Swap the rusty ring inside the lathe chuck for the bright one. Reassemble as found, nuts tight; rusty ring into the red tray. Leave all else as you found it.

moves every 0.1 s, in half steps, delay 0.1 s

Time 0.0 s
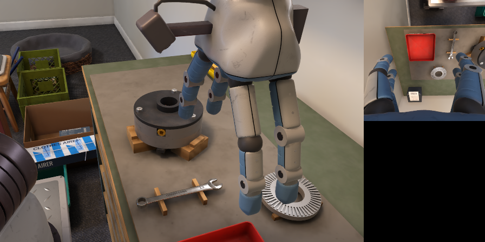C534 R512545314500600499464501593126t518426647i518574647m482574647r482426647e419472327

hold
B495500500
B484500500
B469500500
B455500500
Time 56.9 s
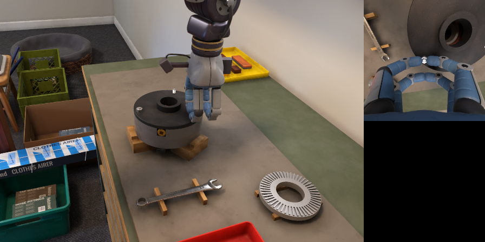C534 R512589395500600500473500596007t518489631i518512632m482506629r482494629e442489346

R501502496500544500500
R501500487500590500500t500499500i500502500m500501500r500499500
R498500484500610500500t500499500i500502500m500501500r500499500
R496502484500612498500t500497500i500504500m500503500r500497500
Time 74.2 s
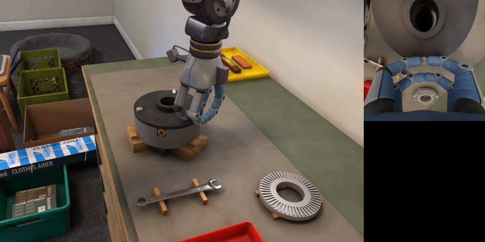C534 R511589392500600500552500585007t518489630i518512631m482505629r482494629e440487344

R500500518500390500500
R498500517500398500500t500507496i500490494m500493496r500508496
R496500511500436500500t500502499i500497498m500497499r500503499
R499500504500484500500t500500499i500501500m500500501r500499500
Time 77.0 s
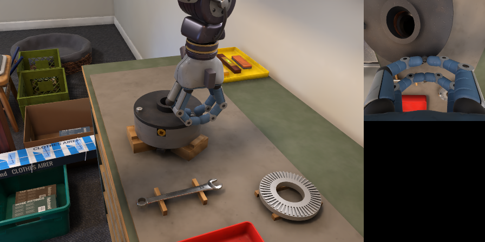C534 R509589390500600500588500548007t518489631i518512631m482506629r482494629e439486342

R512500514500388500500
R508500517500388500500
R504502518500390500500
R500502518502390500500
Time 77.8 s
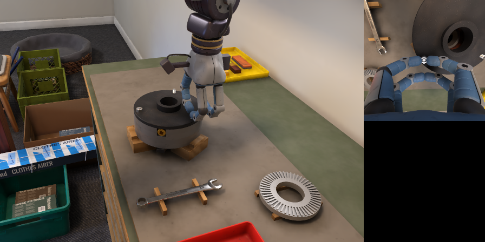C534 R511589396500600500464500593007t519488631i518511631m482506630r482494630e441489346

R501502487500590498500i500502500m500501500
R498500484500608498500t500499500i500503500m500501500r500499500
R496500484500612500500t500497500i500504500m500503500r500497500
R494500485500612500500t500495500i500504500m500507500r500493500
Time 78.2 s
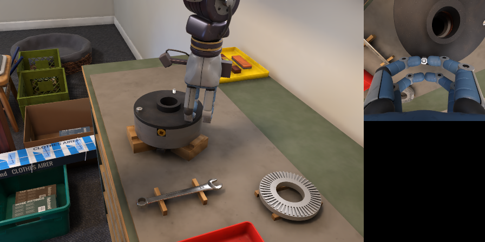C534 R511589393500600500528500596011t519487631i518514631m482508630r482492630e441488344

R490500486498610500500t500498500i500502500
R487500489498610500500i500500499r500495501
R486500491500612500500t500505499i500497499m500498501r500501501
R485498495500612500500t500507500i500494500m500496501r500504501
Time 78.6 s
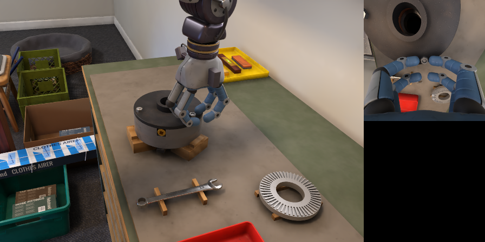C534 R509589390500600500590500543016t519484631i518516631m482514630r482486630e439486343

R485500497500602500500t500506500i500495500
R490500500500562500500t500504500i500495500m500495500r500505500
R496500501500522500500t500499499i500500499m500495500r500505500
Rm500495500r500505500
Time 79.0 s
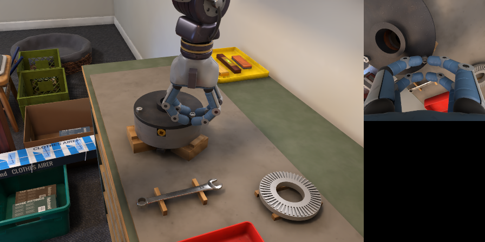C534 R507589390500600500599500485008t519489632i518513632m482509631r482491631e437485341

R500502500t500502498i500496498m500498499r500502499
R500502500500498500500t500506497i500491496m500495496r500505496
R502500500500490500500t500508496i500487494m500491493r500509493
R506500501500454500500t500509495i500485492m500490493r500510493
R513500501500414500500m500490494r500510494
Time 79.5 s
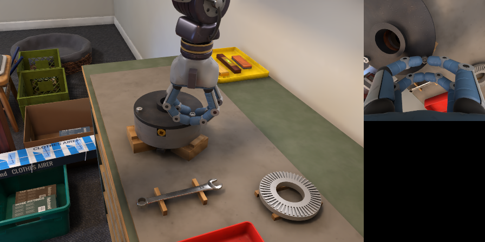C534 R507589390500600500599500488008t519489631i518513631m482506629r482494629e437485342

R515502505500394500500
R516500506500390500500
R515500511500390500500
R512500514500390500500
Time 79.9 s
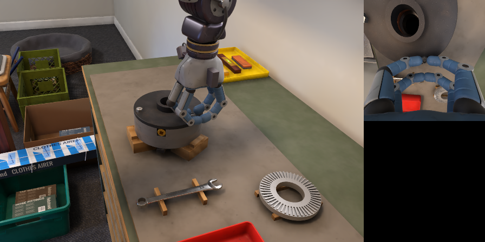C534 R510589391500600500582500557007t519489631i518512631m482506629r482494629e439486343

R508500517502390500500
R506502517502388500500
R502500518502388500500
R500500518500398500500t500507496i500489494m500492496r500508496
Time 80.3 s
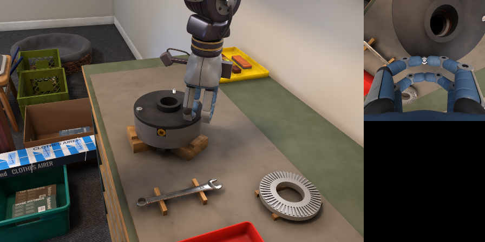C534 R511589393500600500513500599007t519489631i518512631m482506629r482494629e441488344

R499502513500436500500t500503499i500496499m500497499r500503499
R499502504502484500500t500500499i500501500m500501500r500499500
R501502496500544500500t500499500
R502502489500590500500i500502500
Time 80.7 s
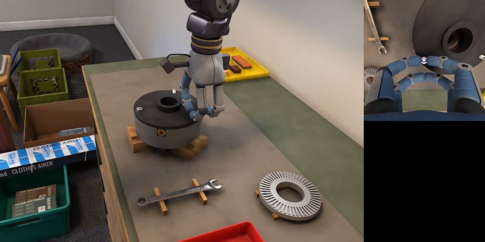C534 R511589396500600500465500594007t519488631i518511631m482506630r482493630e441488345

R499500486500608500500t500499500i500503500m500501500r500499500
R496500484500612500500t500497500i500504500m500503500r500497500
R494500485498612500500t500496500i500504500m500507500r500494500
R490500486498612500500t500497499i500502499r500494500
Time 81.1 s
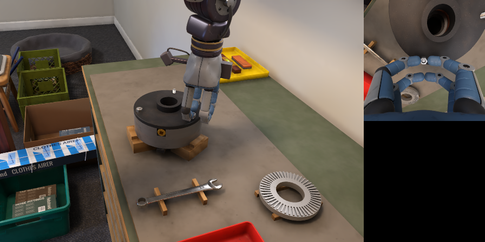C534 R511589393500600500538500593012t519486631i518514631m482508630r482492630e441488344

R487500489498610499500t499500500i500500499m500505501r500495501
R486500491500610498500t499505500i500497500m500498501r500501501
R485500495500612500500t500507500i500495500m500496501r500504501
R485498497500604500500i500495500m500495500
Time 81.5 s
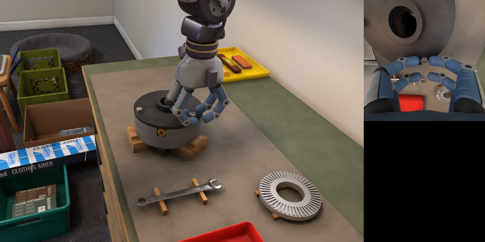C534 R509589390500600500594500534015t518485631i518516631m482514630r482486630e438486342

R490500500500564500500t500505500i500495500m500495500r500505500
Rt500499500i500500499m500495500r500505500
Rt500499499m500495500r500505500
Rt500502497i500496497m500498498r500502498
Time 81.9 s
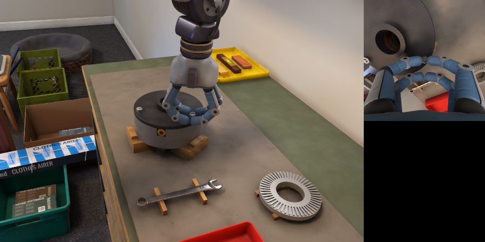C534 R506589390500600500599500485008t519489632i518513632m482508631r482492631e437485342

Rt500506496i500491495m500494495r500506495
Rt500508495i500486493m500490492r500510492
Rt500508495m500490493r500510493
hold
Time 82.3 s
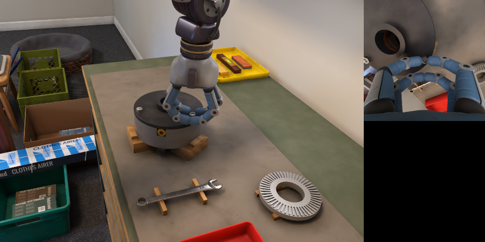C534 R506589390500600500599500485008t519489630i518513630m482506629r482494629e437485342

R500500500500492500500
R506500499500454500500t500508495
R512500499500412500500i500486492
R515500503500392500500
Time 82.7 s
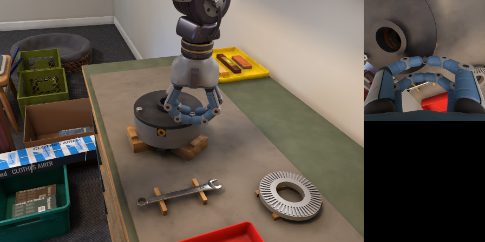C534 R507589390500600500600500500007t519490630i518513631m482506629r482494629e437485342

R516500506500390500500
R515500511500390500500
R512500514500390500500
R508500517502390500500
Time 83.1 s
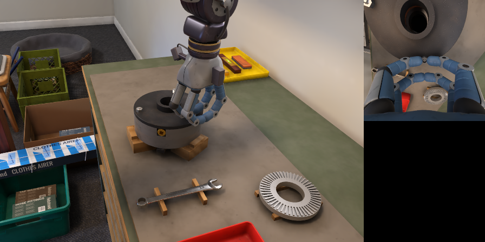C534 R510589391500600500568500573007t519489631i518512631m482506629r482494629e440487343

R506500517502390500500
R502500518500390500500
R500500518500396500500t500507497i500490495m500493496r500508496
R499500513502434500500t500502499i500497499m500497499r500503499
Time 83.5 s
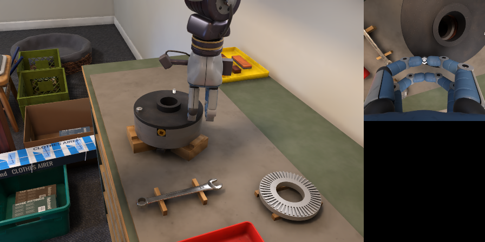C534 R512589394500600500492500600007t519489631i518512631m482506629r482494629e441488345

R499500504502484500500t500500499i500501500m500501500r500499500
R501500496500544500500t500499500
R502500489500590500500i500502500
R500500484500610500500t500499499i500503500m500501499r500499499
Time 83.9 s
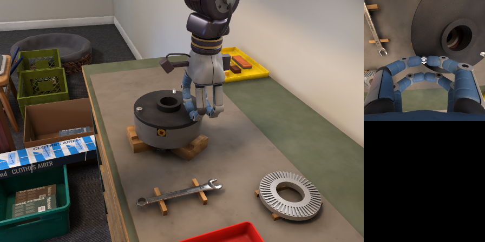C534 R512589395500600500477500597009t519487631i518512631m482507629r482493630e441488345

R496502484498612500500t500498499i500504500m500503500r500497500
R492500485498610500500t500496499i500504500m500504500r500496500
R490498486500610500500t500498500i500502500m500506501r500494501
R487498489500612500500i500499500m500506501r500495501
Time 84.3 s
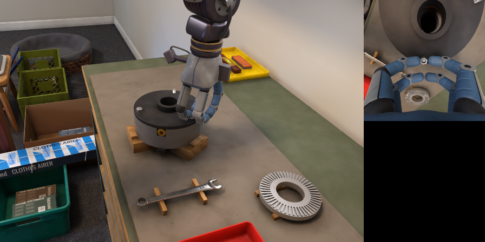C534 R511589392500600500556501583015t519485630i518516631m482509629r482490629e440487344

R486502491498612500500t500504500i500498500m500499501r500501501
R485500495498610500500t500507500i500495500m500496501r500504501
R485500497500602500500i500495500
R490500500500564500500t500504500i500495500m500495500r500505500
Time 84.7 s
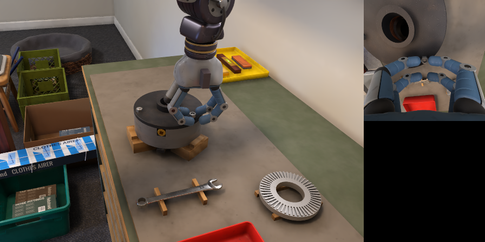C534 R508589390500600500599500513011t519487630i518515631m482511630r482488631e438486342

Rt500499500i500499500m500495500r500505500
Ri500500499m500495500r500505500
Rt500503498i500494497m500497498r500503498
Rt500504498i500493497m500496497r500504497
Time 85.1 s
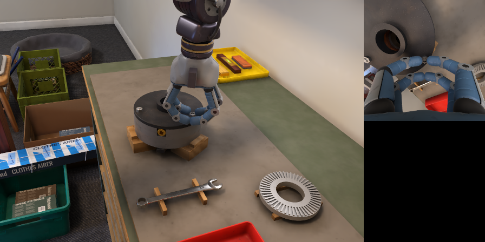C534 R507589390500600500599500485008t519489631i518513631m482507631r482493631e437485342

R500500500500490500500t500505498i500492497m500495496r500505496
R506500501500452500500i500491496
R515500501500410500500t500505497i500490495m500494496r500506496
R517500504500390500500i500489494
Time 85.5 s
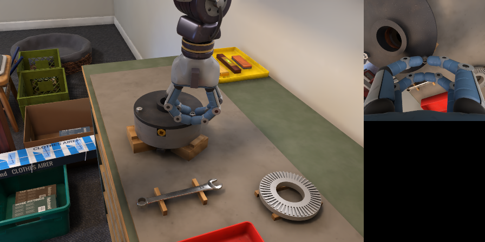C534 R507589390500600500600500501007t519490631i518513631m482506630r482494630e438485342

R516500508502386500500t500506496i500489494m500493496r500507496
R513500513502384500500t500507495i500488493m500492495r500508495
R512500516502384500500
R508500517502384500500t500509494i500487492m500491494r500509494
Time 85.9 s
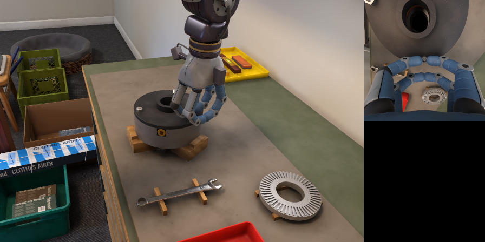C534 R511589391500600500565500576007t519489631i518512631m482506629r482494630e440487343

R504500518502384500500
R499500521500384498500i500486492m500490494r500511494
R494500520500386498500
R492500518502386500500
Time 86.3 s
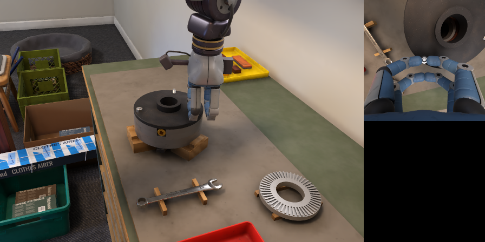C534 R512588395500600500484500599007t519489631i518512631m482506629r482494629e441488345

R489500515502392501500
R492494510500432500500
R497488505
R499484502500498500500
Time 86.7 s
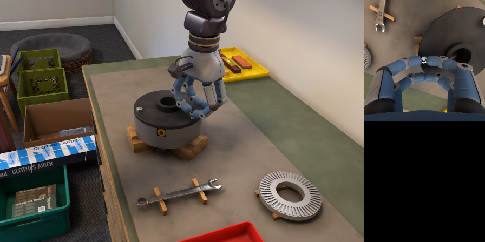C534 R510588398500600500423500563007t519488631i518511631m482506630r482494630e441488346

R500484500
R500490500
hold
hold
